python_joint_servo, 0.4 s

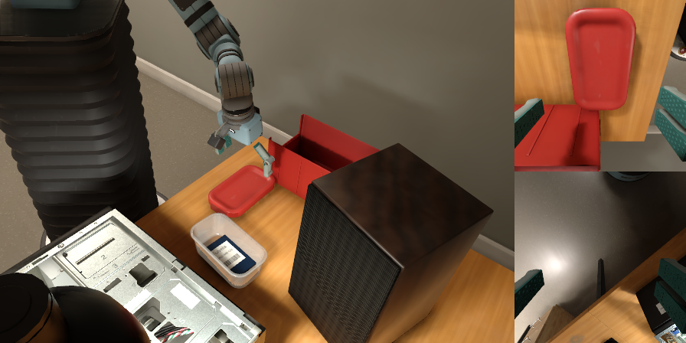R joints 69 0 45 0 -114 0, 553 -212 281, 0 0 -100, 0 100 0, 120. L joints 14 38 87 29 -109 131, 329 450 104, -14 14 -98, -70 -71 0, 120. Torso joints 391. Camera 1045 375 718, -74 11 -67, 9 99 5
right.servo_j([1.202, 0.000, 0.793, 0.000, -1.995, 0.000])
right.gripper.move(0.120)
left.servo_j([0.245, 0.669, 1.523, 0.512, -1.911, 2.290])
left.gripper.move(0.120)
torso.move(0.391)

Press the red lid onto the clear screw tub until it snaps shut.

right.servo_j([1.220, 0.000, 0.795, 0.000, -2.016, 0.000])
left.servo_j([0.251, 0.685, 1.548, 0.531, -1.939, 2.302])
torso.move(0.356)
